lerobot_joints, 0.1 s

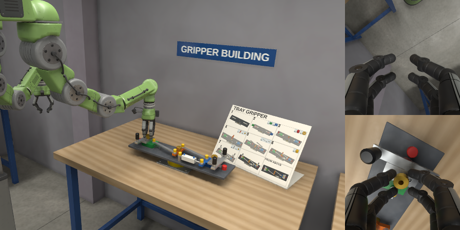R joints 3 30 18 53 135 126 104, 619 -225 960, 0 0 -100, 88 47 0, 18, tips 18 -17 146, 18 17 147, -18 17 147, -18 -17 147. L joints 31 -8 49 78 106 164 41, 426 402 1011, 0 0 -100, -83 55 0, 23, tips 19 19 146, 18 -19 146, -18 -19 146, -18 18 146. Torso joints 836. Base. Camera -465 -1075 1534, 80 52 -32, 56 -83 4
{"right_j1.pos": 3.0, "right_j2.pos": 29.6, "right_j3.pos": 18.2, "right_j4.pos": 53.3, "right_j5.pos": 135.4, "right_j6.pos": 126.4, "right_j7.pos": 104.3, "right_grip.pos": 14, "right_thumb_x.pos": 18.5, "right_thumb_y.pos": -17.1, "right_thumb_z.pos": 146.5, "right_index_x.pos": 18.4, "right_index_y.pos": 16.7, "right_index_z.pos": 146.9, "right_middle_x.pos": -18.4, "right_middle_y.pos": 17.2, "right_middle_z.pos": 146.8, "right_ring_x.pos": -18.4, "right_ring_y.pos": -17.0, "right_ring_z.pos": 146.9, "left_j1.pos": 30.7, "left_j2.pos": -8.2, "left_j3.pos": 48.6, "left_j4.pos": 77.8, "left_j5.pos": 105.7, "left_j6.pos": 164.0, "left_j7.pos": 41.4, "left_grip.pos": 18, "left_thumb_x.pos": 18.6, "left_thumb_y.pos": 19.3, "left_thumb_z.pos": 146.2, "left_index_x.pos": 18.4, "left_index_y.pos": -19.3, "left_index_z.pos": 146.4, "left_middle_x.pos": -18.4, "left_middle_y.pos": -19.4, "left_middle_z.pos": 146.2, "left_ring_x.pos": -18.4, "left_ring_y.pos": 18.4, "left_ring_z.pos": 146.0, "t1.pos": 835.5, "forward.pos": 0.0, "left.pos": 0.0, "turn_left.pos": 0.0}

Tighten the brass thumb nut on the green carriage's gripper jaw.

{"right_j1.pos": 2.9, "right_j2.pos": 28.2, "right_j3.pos": 21.0, "right_j4.pos": 51.6, "right_j5.pos": 135.8, "right_j6.pos": 125.6, "right_j7.pos": 78.0, "right_grip.pos": 14, "right_thumb_x.pos": 18.9, "right_thumb_y.pos": -17.5, "right_thumb_z.pos": 146.9, "right_index_x.pos": 18.4, "right_index_y.pos": 17.0, "right_index_z.pos": 146.7, "right_middle_x.pos": -18.4, "right_middle_y.pos": 17.4, "right_middle_z.pos": 147.0, "right_ring_x.pos": -18.4, "right_ring_y.pos": -17.3, "right_ring_z.pos": 147.0, "left_j1.pos": 30.7, "left_j2.pos": -8.2, "left_j3.pos": 48.6, "left_j4.pos": 77.8, "left_j5.pos": 105.7, "left_j6.pos": 164.0, "left_j7.pos": 41.4, "left_grip.pos": 18, "left_thumb_x.pos": 18.6, "left_thumb_y.pos": 19.4, "left_thumb_z.pos": 146.2, "left_index_x.pos": 18.4, "left_index_y.pos": -19.9, "left_index_z.pos": 146.4, "left_middle_x.pos": -18.4, "left_middle_y.pos": -19.5, "left_middle_z.pos": 146.1, "left_ring_x.pos": -18.4, "left_ring_y.pos": 18.5, "left_ring_z.pos": 145.9, "t1.pos": 835.5, "forward.pos": 0.0, "left.pos": 0.0, "turn_left.pos": 0.0}
